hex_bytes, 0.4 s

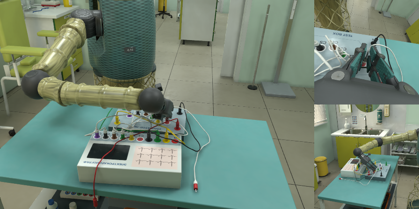R 53 568 981, 28 60 75, 94 0 -35, 12. Camera 664, 1 48 88, 100 -2 0

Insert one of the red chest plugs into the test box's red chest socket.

7F580083F800800800FFB
